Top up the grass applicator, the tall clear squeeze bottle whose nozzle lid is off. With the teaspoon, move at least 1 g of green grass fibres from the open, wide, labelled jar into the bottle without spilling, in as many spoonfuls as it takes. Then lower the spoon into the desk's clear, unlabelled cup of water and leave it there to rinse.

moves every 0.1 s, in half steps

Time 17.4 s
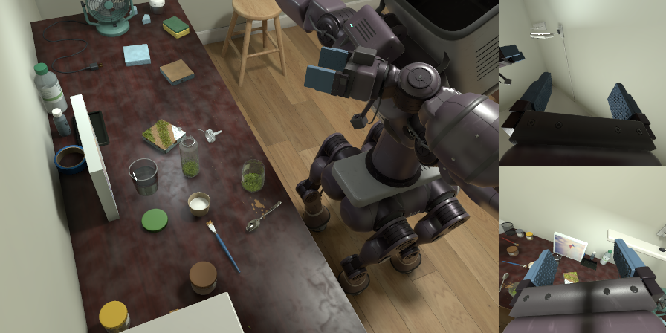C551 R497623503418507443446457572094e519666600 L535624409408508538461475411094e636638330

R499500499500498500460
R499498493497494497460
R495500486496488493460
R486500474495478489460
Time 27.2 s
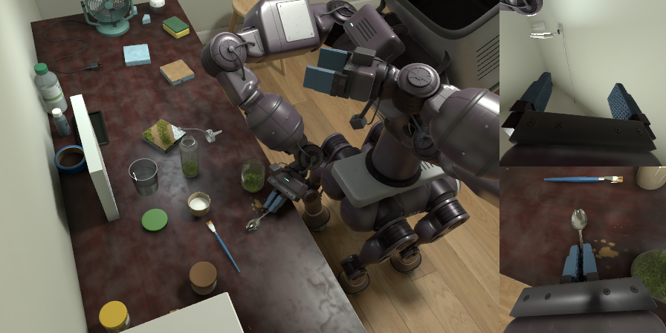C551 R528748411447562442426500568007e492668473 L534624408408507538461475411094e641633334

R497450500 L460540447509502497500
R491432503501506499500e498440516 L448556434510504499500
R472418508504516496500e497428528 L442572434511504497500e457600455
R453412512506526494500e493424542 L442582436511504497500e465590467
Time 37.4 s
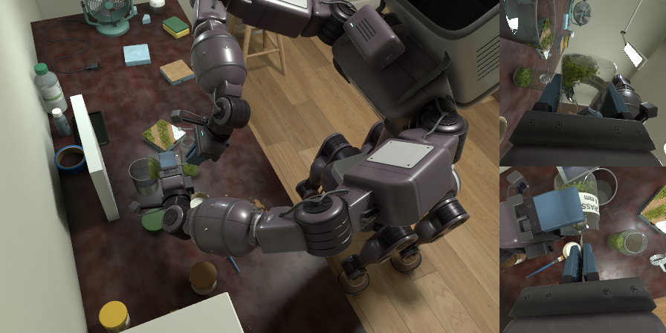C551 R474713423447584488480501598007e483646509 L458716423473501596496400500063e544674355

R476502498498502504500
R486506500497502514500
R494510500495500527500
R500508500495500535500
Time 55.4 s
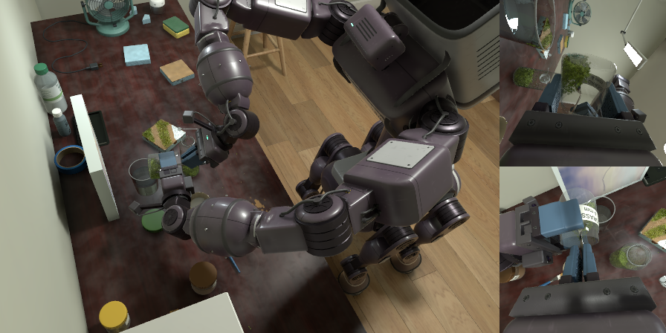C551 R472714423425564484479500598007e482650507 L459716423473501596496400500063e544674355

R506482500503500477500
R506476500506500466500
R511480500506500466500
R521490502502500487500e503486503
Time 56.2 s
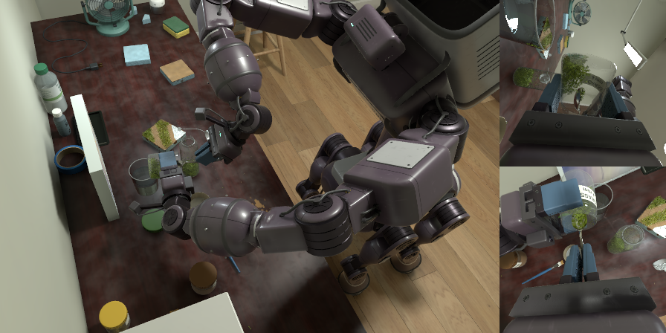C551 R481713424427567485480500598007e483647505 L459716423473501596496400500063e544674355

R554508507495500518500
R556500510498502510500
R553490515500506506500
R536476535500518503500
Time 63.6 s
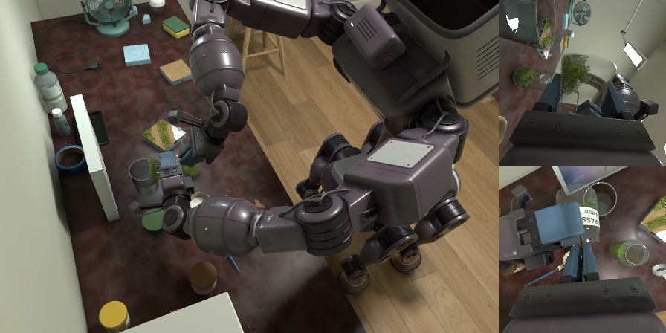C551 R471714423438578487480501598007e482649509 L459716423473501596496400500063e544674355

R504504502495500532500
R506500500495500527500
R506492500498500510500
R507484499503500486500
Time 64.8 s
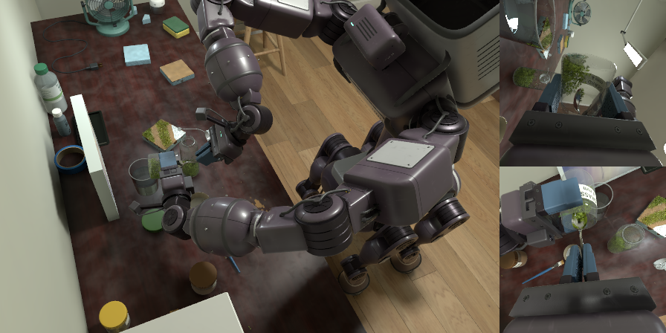C551 R481713424429569485480500598007e484646504 L459716423473501596496400500063e544674355

R555502508497502514500
R558496511500504508500
R546484525500512503500
R523470547501524499500
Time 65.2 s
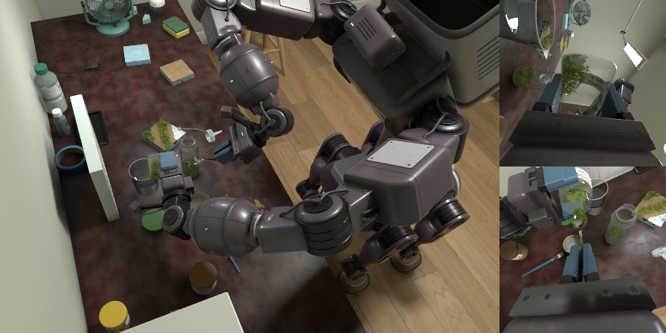C551 R492712427422562486483501599007e485646499 L459716423473501596496400500063e544674355

R504470562502534496500e501478524
R496490568502538496500e497492525
R492504558500534489500e491502534
R489506541499524476500
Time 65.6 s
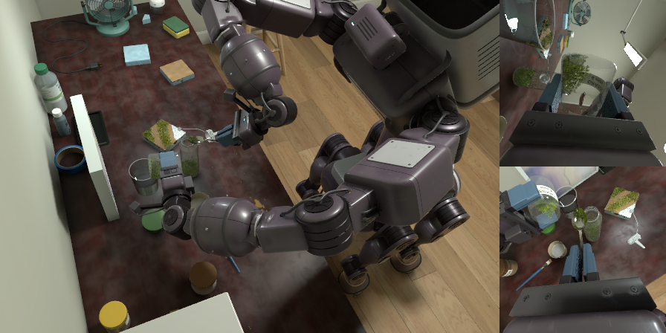C551 R493709439424565505506500600007e484644504 L459716423473501596496400500063e544674355

R488496522498514466500
R491486511497506462500
R493486504495502466500
R492490500495500474500
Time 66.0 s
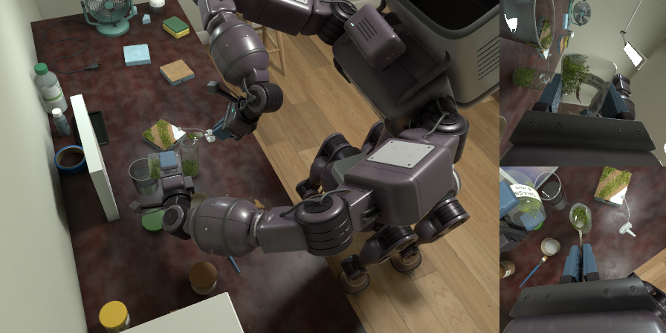C551 R490707443442581508513500599007e483644515 L459716423473501596496400500063e544674355

R494496500496500484500
R497496500499500493500
hold
hold
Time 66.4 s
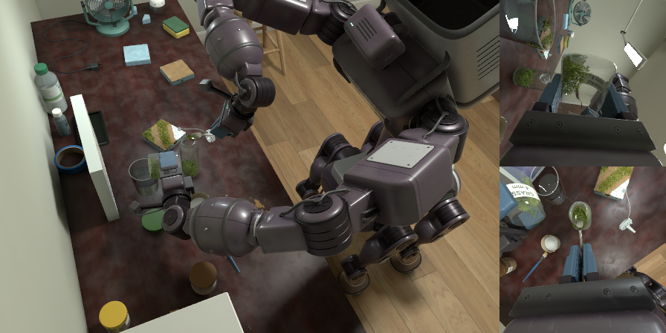C551 R490706442448585507513500599007e482645518 L459716423473501596496400500063e544674355

hold
hold
hold
R499496501500500494500
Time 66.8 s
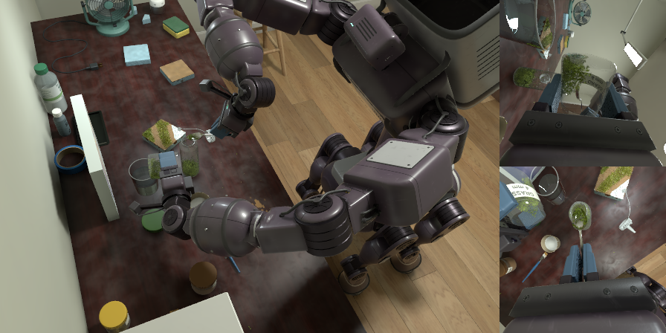C551 R490707442448585507513500599007e482645518 L459716423473501596496400500063e544674355

R496492501498500486500
R487488501496500476500
R483484502495500466500
R480482502494500462500e499502540
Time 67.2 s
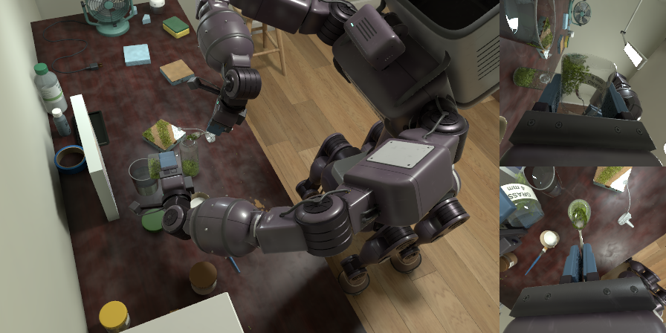C551 R487704443465593505513500599007e482646523 L459716423473501596496400500063e544674355

R480482502492500460500
R479482504494500462500
R477484502494498462500
R479486504494500462500
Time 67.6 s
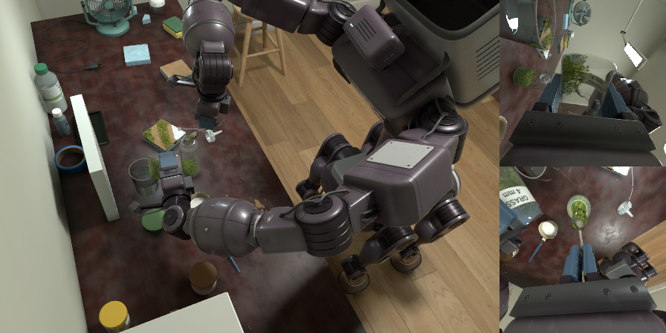C551 R483701443491600501512500599007e482648529 L459716423473501596496400500063e544675355

R477488502494500462500
R476492504495500463500
R476494504495500466500
R479496504497500467500
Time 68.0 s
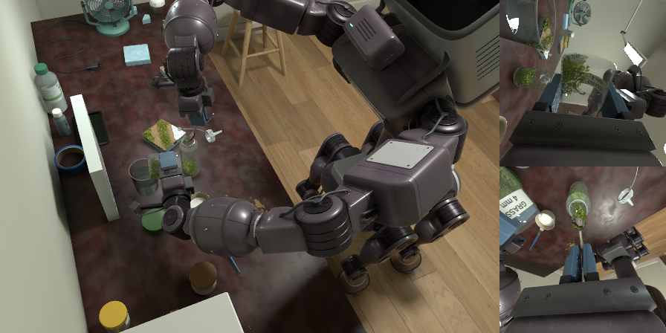C551 R478699444516599497513500599007e481652532 L459716423473501596496400500063e544675355

R479494504497500467500e497514497
R480496502496500470500
R482496501496500476500
R491498503
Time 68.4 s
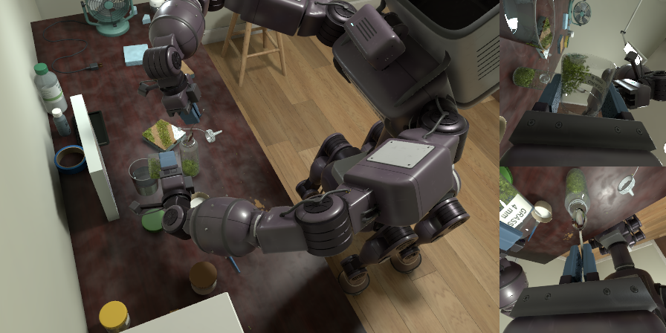C551 R474698444535594496513500599007e480655531 L459716423473501596496400500063e544674355

R500498500500500500500
R516498499502500520500
R524498496503500533500
R527498496506500538500
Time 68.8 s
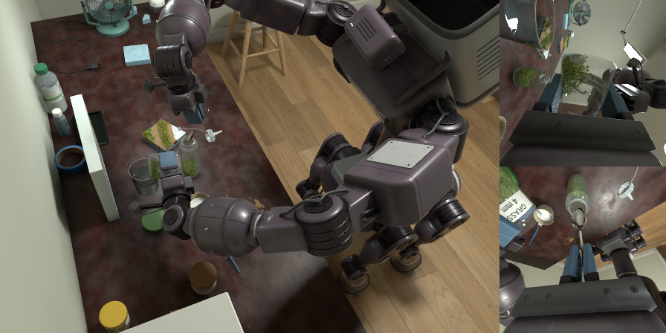C551 R478698444521598497513500599007e481653532 L459716423473501596496400500063e544674355

R526498495506500538500
R523498495506500538500e507466493
R523496492505498540500
R524498485503492538500
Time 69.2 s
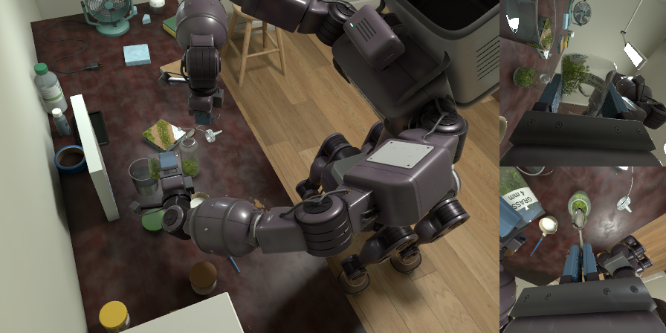C551 R482697443494600501512500599007e482647530 L459716423473501596496400500063e544675355

R527506474501488535500
R526514464499482534500
R526518458499480534500
R525520457499478534500
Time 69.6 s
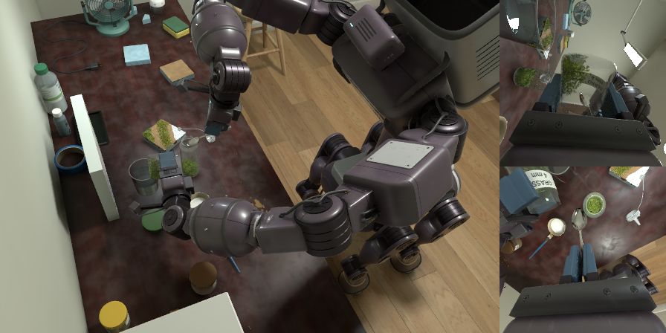C551 R488700436470595498499502600007e482645522 L459716423473501596496400500063e544675355

R524524458498478532500e504494449
R522532459498478532500e504498446
R518536461498480532500
R501534466499482525500
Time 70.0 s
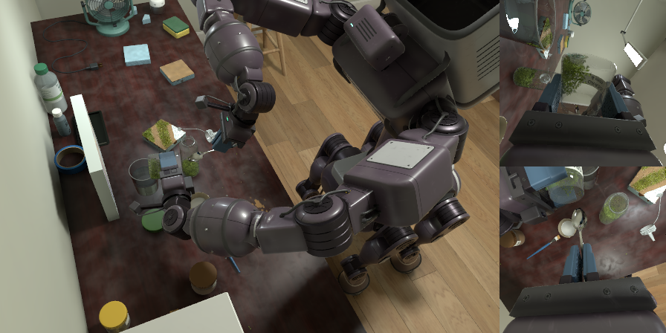C551 R492707428451586491484501599007e483645512 L459716423473501596496400500063e544675355

R478526474498488518500
R471514487498494510500
R475508494
hold
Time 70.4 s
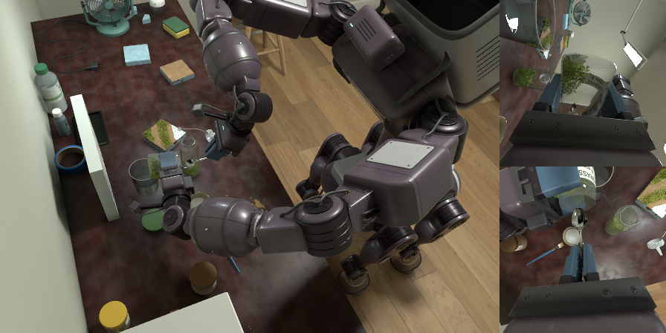C551 R487709425446583488480501598007e483647509 L459716423473501596496400500063e544674355

R494502500
hold
hold
R493502498
R484506498501500499500
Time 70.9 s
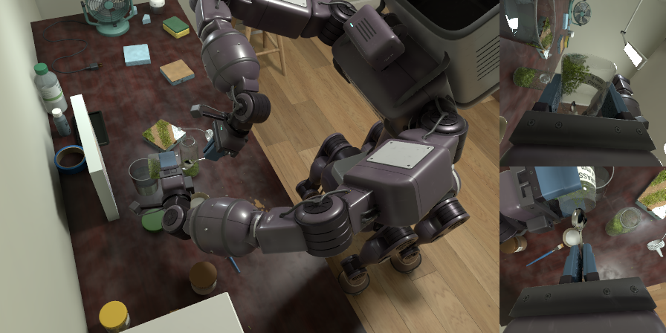C551 R486710425446583488480501598007e482648509 L459716423473501596496400500063e544675355

R473512495
R465516495502500496500
R462514495
R462510498
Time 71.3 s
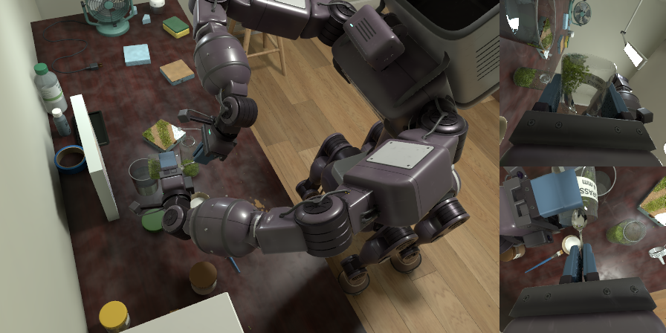C551 R479712423448585489480500598007e482650510 L459716423473501596496400500063e544675355

R466504496e500500503
R469502496
R472502497
R475502497499500501500
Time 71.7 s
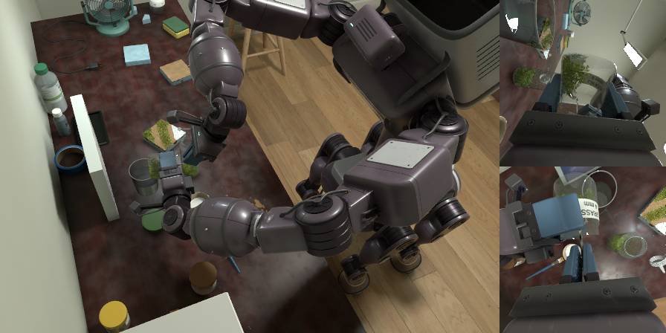C551 R473713423448584489480501598007e481650511 L459716423473501596496400500063e544675355

R479504498498500507500
R484504498498500516500
R496508498497500525500
R503508500495500532500
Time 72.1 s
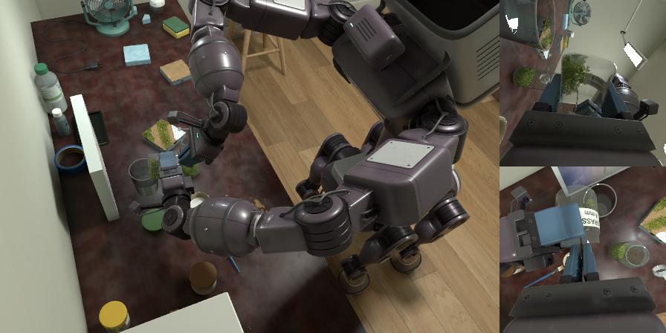C551 R470714422438577487480500598007e481651510 L459716423473501596496400500063e544674355

R504508502492500535500
R504502502492500532500
R506494500497500514500
R508486500503500494500
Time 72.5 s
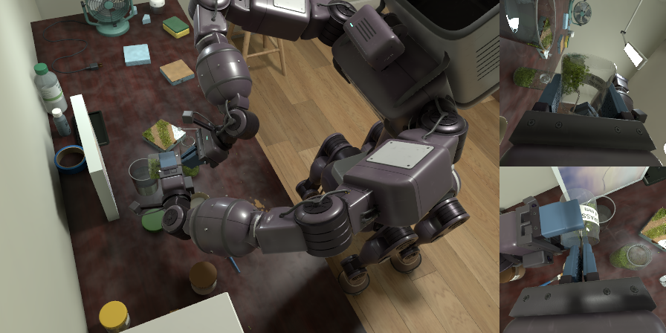C551 R471715423426565484480501598007e481652507 L459716423473501596496400500063e544675355

R506480500505500479500
R507480502505500470500e502482514
R511484500503500472500e503482511
R520490500503500483500
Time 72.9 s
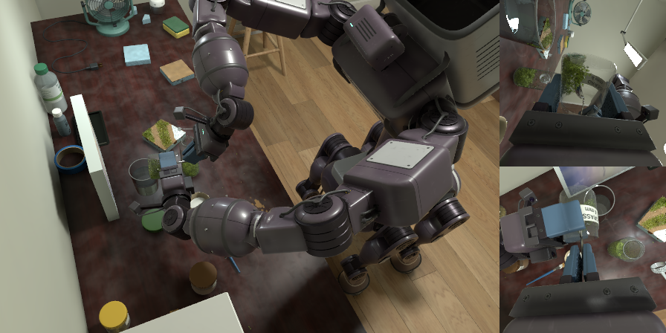C551 R473711423439578487480501598007e482649510 L459716423473501596496400500063e544675355

R528502503500500503500
R535512505497500523500
R542518507495500532500
R547516505495500532500
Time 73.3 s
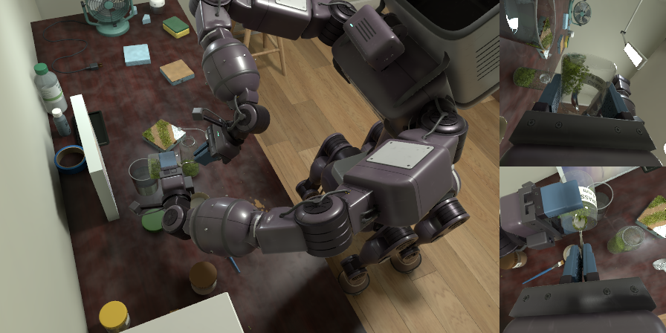C551 R481713424428568485480500598007e482649507 L459716423473501596496400500063e544675355

R549508505495500521500
R554500507497502511500
R552490514498506507500
R548484524500510503500
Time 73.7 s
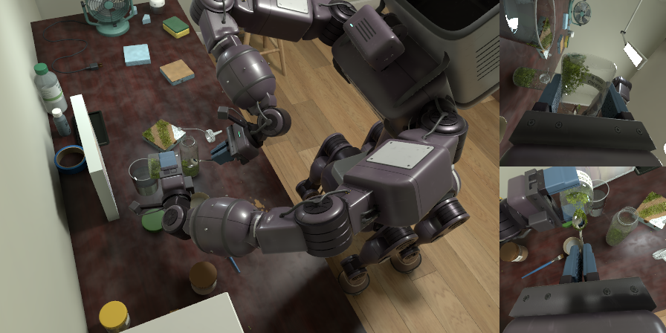C551 R490713426423562485481501598007e483649501 L459716423473501596496400500063e544675355

R526474542501520499500
R507470557502532496500e504476518
R494484564502538496500e504470521
R494502561502536493500e504474518
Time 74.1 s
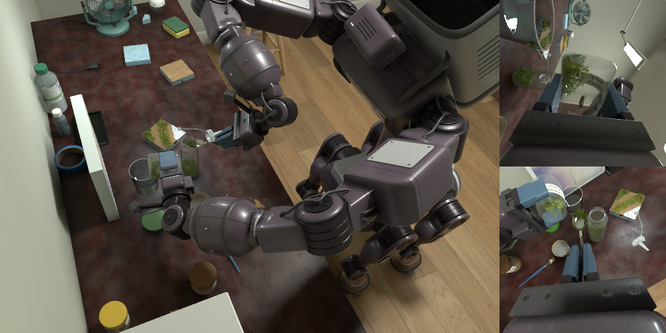C551 R493708437423563502503500600007e484645503 L459716423473501596496400500063e544674355

R493508545499526482500e498488530
R489500527496516470500e493494548
R491488511495506463500
R493484504497502465500
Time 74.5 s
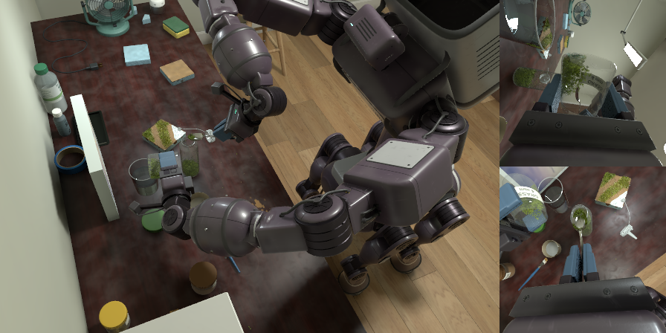C551 R491708442438578508513500599007e483643511 L459716423473501596496400500063e544674355

R493488501496500470500
R492494500498500480500
R496496501499500490500
R500496500
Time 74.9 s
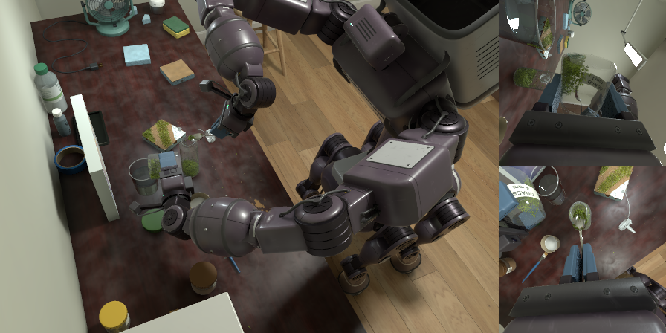C551 R490706442448585507513500599007e483644517 L459716423473501596496400500063e544675355

hold
hold
hold
hold
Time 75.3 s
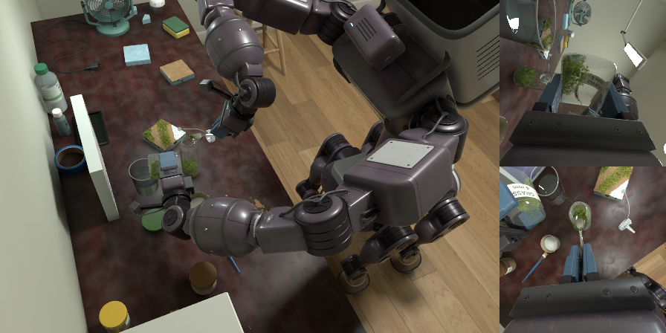C551 R490706442448585507513500599007e483644517 L459716423473501596496400500063e544675355

R497496500497498494500
R493492501498498486500
R486486502496500476500
R482482504495500466500
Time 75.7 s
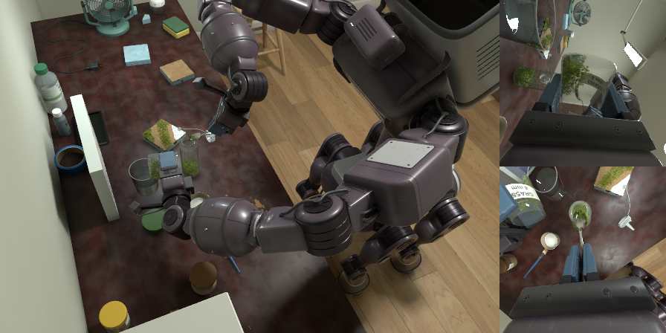C551 R488704443458590506513500599007e483644520 L459716423473501596496400500063e544674355

R477480502494500462500
R476482504494500462500
R477484502494500462500e499508528
R479486504494500462500
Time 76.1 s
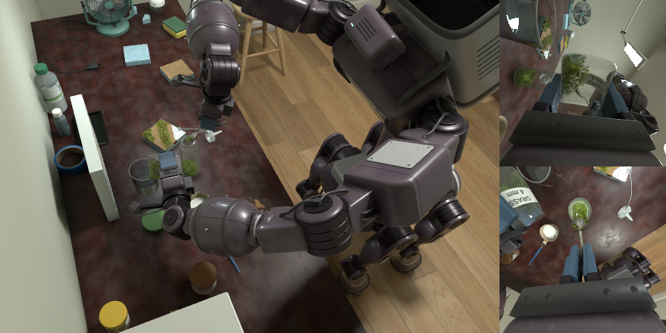C551 R484701443484599502513500599007e482646528 L459716423473501596496400500063e544675355

R479488504495500463500
R479490504495500463500
R477492502497500465500
R476494504495500466500
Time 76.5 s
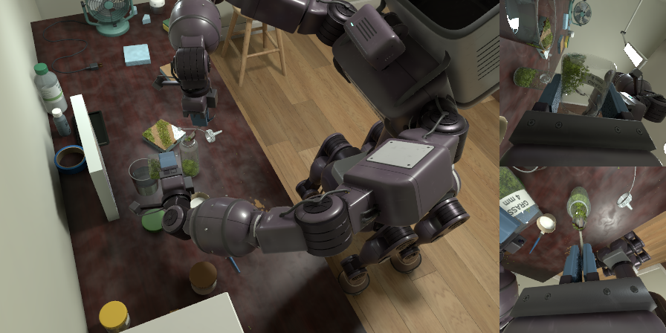C551 R479699444509600499512500599007e481650531 L459716423473501596496400500063e544675355

R477494502495500469500
R479496504495500469500
R480496502495500472500
R483498502496500476500e497510497
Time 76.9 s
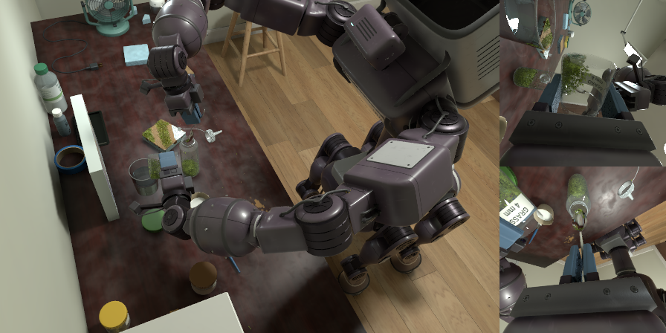C551 R475698444529595496513501599007e480654531 L459716423473501596496400500063e544674355

R493496501499500490500
R506496500501500507500
R517498498504500524500
R524500496505500534500
